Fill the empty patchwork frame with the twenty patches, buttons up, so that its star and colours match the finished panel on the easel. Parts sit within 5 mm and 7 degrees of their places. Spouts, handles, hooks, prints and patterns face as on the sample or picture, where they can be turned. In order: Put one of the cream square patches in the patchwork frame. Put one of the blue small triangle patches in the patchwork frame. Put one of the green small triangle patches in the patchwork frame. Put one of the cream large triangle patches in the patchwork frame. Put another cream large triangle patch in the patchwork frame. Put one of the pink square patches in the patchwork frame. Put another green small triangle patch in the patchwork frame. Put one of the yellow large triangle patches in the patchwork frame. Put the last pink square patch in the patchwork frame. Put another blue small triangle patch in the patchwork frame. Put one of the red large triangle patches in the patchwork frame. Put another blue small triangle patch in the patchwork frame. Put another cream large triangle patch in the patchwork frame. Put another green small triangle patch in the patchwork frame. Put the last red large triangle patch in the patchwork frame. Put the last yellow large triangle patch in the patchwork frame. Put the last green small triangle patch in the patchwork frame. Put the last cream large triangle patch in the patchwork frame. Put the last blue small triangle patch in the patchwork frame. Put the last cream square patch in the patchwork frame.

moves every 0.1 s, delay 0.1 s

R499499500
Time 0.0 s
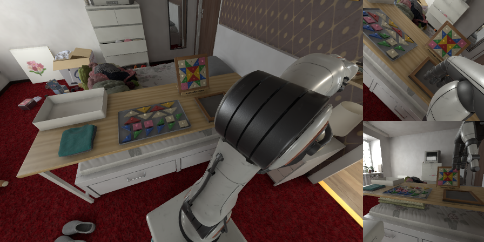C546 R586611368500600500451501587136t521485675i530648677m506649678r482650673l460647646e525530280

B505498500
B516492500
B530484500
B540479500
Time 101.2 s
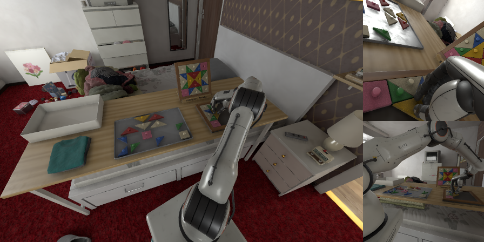C546 R566669437491600502412492547006t521551676i534578679m509579678r486559586l469557578e555573340

R499501499t500499500i500501500m500501500
R500501499t500498500i500501500m500502500
R500501499t500497500i500502500m500502500
Rt500496500i500503500m500503500
R500499499t500495500i499505500m500504500
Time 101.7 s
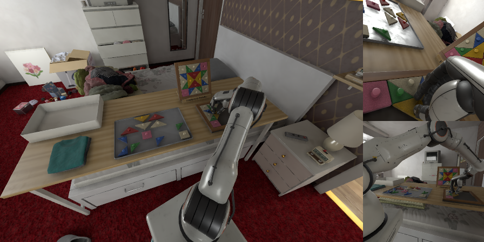C546 R565669437491600502412492547009t521550676i534580679m509581678r486559586l469557578e554573340

R500498499t500494501i500503500
R500497498t500495501
Rt500496501
Rt500499500i500501500m500501500r500500501l500500501
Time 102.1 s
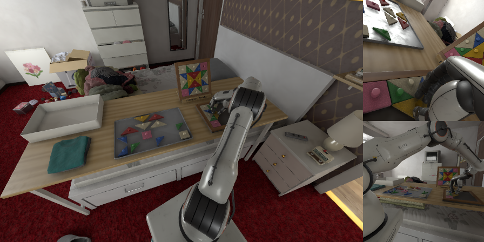C546 R566669437491600502412492547018t521545677i534584679m509585678r486559586l469557578e554573340

Rt500503500i500502500r500500503l501499503
Rl501498504
Rt500503500r500500503l501498504
Rr500500503l500500502
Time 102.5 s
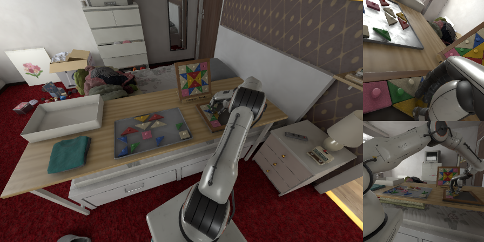C546 R566669437491600502412492547017t521547677i534585679m509586678r486559589l470556581e554573340

R499498499t500498500i500502500m500502500l500500503
R499495499r500499502
R499492499r500499502
R498485498
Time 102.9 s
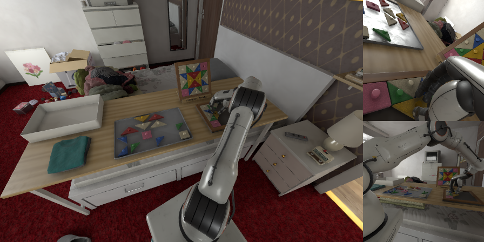C546 R565667437491600502412492547021t521545677i534587679m509587678r486558592l469555584e554572340

R494480497r500499502
R486479494
R477483490
R466488485
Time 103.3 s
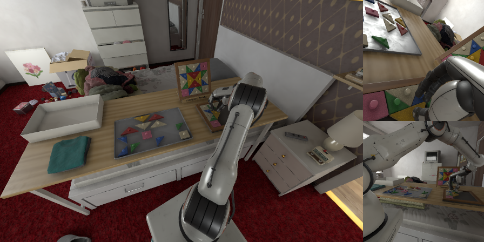C546 R560660435491600502412492547021t521545677i534587679m509587678r486557594l469555585e550565336

R457494482
R451498480500500499500
R449498479
R450498479
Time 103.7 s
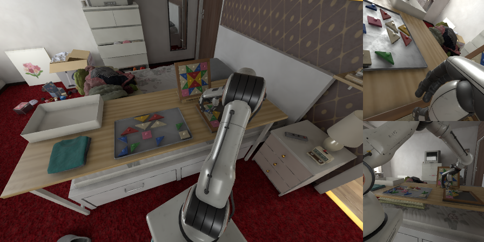C546 R539658427493600502412493547021t521545677i534587679m509588678r486557594l469555585e540552328

R450499479
R449499479
R449498479500500500500
R449499478
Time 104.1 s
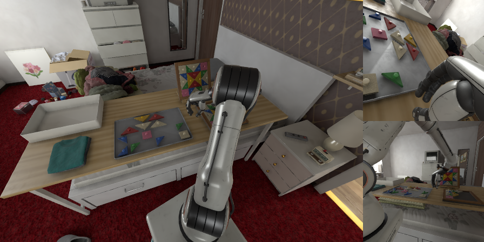C546 R517658419494600502412493547021t521545677i534587679m509588678r486557594l469555585e530544320

R449499478500500500500
R449499479
R449498479
R449499479500500500500
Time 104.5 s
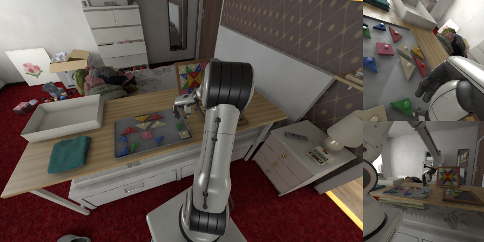C546 R495658410494600502412494547021t521545677i534587679m509588678r486557594l469555585e521538312

R449499479
R450499479
R450500479
R449502479500500500500
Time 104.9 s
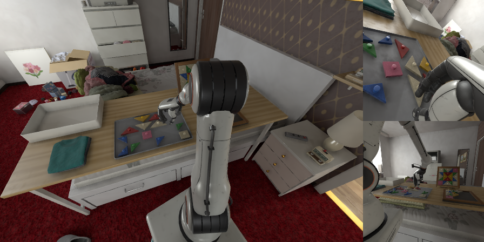C546 R473658402495600502412495547021t521545677i534587679m509588678r486557594l469555585e515535306

R450504479
R453505481
R458507483
R466508485
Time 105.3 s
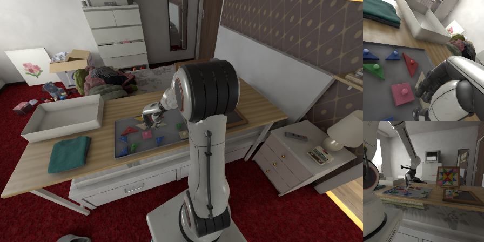C546 R452661394496600502412496548021t521545677i534587679m509588678r486557594l469555585e509535303

R475508489
R486505494
R494502498
R499500499500500500500
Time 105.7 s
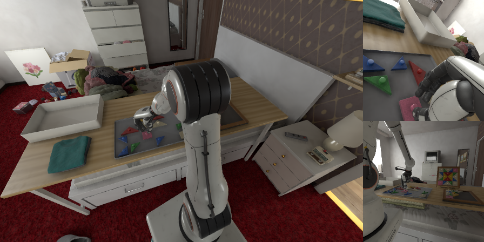C546 R444664391496600502412496547021t521545677i534587679m509588678r486557594l469555585e506535303

hold
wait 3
R501499500
hold
R502499500
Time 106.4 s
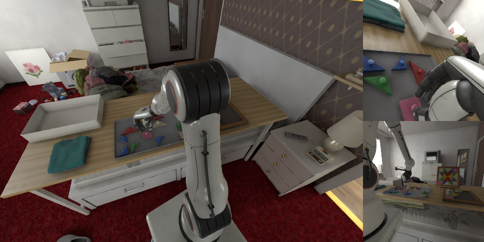C546 R444664391496600502412496547021t521545677i534587679m509588678r486557594l469555585e506535304

hold
hold
hold
R501504500
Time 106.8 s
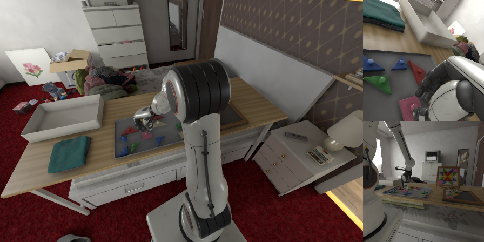C546 R444664391496600502412496547021t521545677i534587679m509588678r486557594l469555585e506535304

R502510500t500501499i500498499m500499499
R502514500t500502500m500498500
R501514500
R501510499
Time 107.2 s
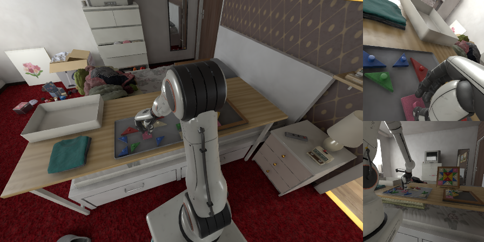C546 R445669391496600502412496547018t522547677i534585678m509586678r486557594l469555585e505537307

R501506499
hold
R501500499501500500500
Rt500503500i500498500m500496500
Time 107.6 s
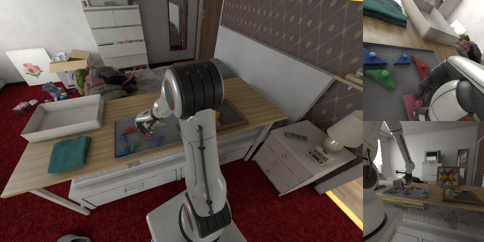C546 R445671391496600502412496547017t522547677i534585678m509586678r486557594l469555585e505537308

Rt500505500i500496500m500494500
Rm500494500
Rt500505499i500496500m500494499
Rt500505500i500496500m500499499
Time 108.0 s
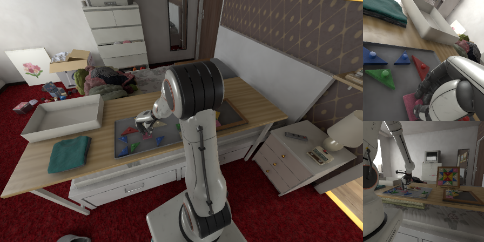C546 R445671391497600502412496547008t522552677i534581678m509580679r486557594l469555585e505537308

Rt499500500i500496500
Rt499500500i499500500m500498499
Rt500504498i499499499m499495498r500500499l501500499
Rt500507498i499498499m499494498r500500496l501501496
Rm499496499
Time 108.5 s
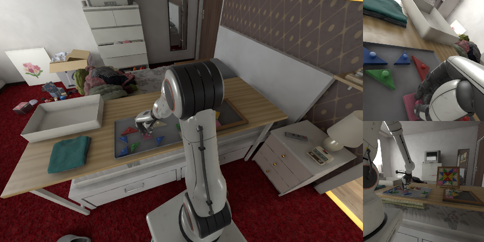C546 R445671391497600502412496547006t521553676i533580678m509579678r486557593l470556583e505537308

Rm500496499r500500496l501501496
Rr500500496l501501497
Rr500500496l500501497
Rt500505498r500501496l500501497
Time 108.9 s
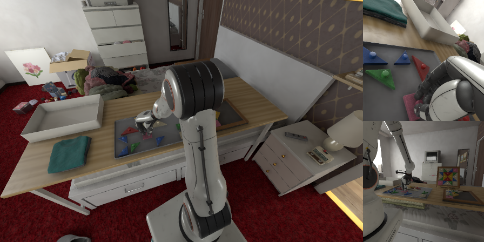C546 R445671391497600502412496547005t521553677i533580678m509579678r486557587l470557578e505537308

R500496500r499501496l500501497
R501490500t500504499m500497499
R503480501500501501500r499502498
R506473502500502500500i500499500r500501500
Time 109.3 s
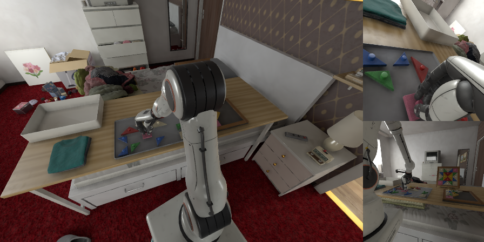C546 R445667391496600502412495548006t521552677i533579678m509579678r486558584l469558576e506536305

R513472506500504500500l501499501
R522476511500506500500r500500501
R533484517500509500500t500504499
R540492521499512500500
